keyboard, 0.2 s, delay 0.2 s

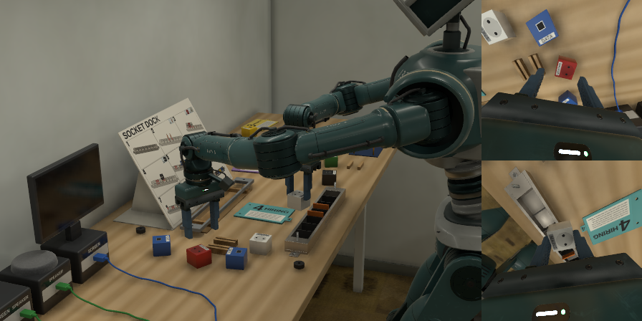R 138 648 1632, 1 100 0, -77 1 64, 43. L -110 665 1458, 1 100 -1, -78 0 -63, 66. Base. Camera 757, -1 32 95, 100 2 0

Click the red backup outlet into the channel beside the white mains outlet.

R> f5 s27 q6 x10 L> f5
